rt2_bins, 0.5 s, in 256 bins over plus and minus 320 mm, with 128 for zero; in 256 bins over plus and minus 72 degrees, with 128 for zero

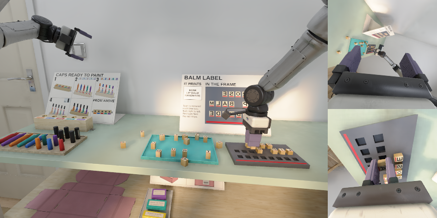R 258 -387 856, 0 0 -100, 95 31 0, 19. L 224 327 1194, 62 -66 -42, 27 -33 91, 94. Base. Camera -434 -331 1151, 89 38 -27, 39 -92 0

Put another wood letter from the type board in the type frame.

0 128 128 121 128 128 127 228 128 128 128 128 128 128 0 128 128 128
